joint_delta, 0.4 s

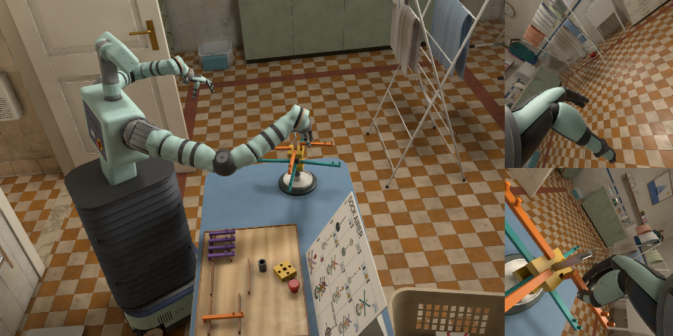R joints 54 69 -17 64 117 -91 -29, 602 -470 206, 18 -14 -97, 65 76 1, 7, tips 12 29 104, 20 50 105, 4 48 105. L joints 49 65 -33 122 80 -101 88, 505 241 150, 0 0 -100, -100 0 0, 81, tips 13 10 103, 18 -89 104, 3 -90 105. Torso joints 224. Base. Camera -262 -1674 1256, 36 70 -61, 85 -52 -10

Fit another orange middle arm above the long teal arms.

R502496497494503497501493t500515494i499494498m500491496 B500500500
